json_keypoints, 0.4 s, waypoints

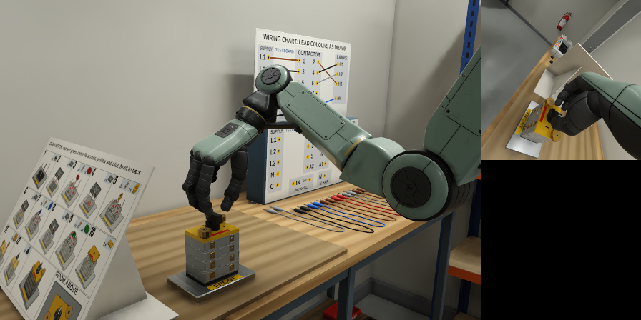R 527 287 174, 10 9 -99, -25 97 6, 27, tips 20 33 149, 30 78 149, 8 79 149, -13 49 79. Base. Camera -158 516 399, 91 -37 -19, -37 -93 2
{"arm": {"points": [515.3, 276.6, 293.0, 532.7, 264.3, 172.6, 521.2, 309.4, 175.3], "thumb": [19.5, 33.2, 148.8], "index": [30.4, 78.4, 149.4], "middle": [8.3, 79.2, 149.5], "ring": [-13.3, 48.5, 78.7]}, "base": [0.0, 0.0, 0.000]}

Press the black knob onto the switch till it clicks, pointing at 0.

{"arm": {"points": [508.1, 277.8, 330.9, 516.9, 249.7, 210.1, 516.0, 314.7, 212.5], "thumb": [19.5, 22.5, 148.6], "index": [30.4, 89.8, 149.8], "middle": [8.3, 89.4, 149.8], "ring": [-13.3, 48.3, 79.2]}, "base": [0.4, 0.0, 0.000]}
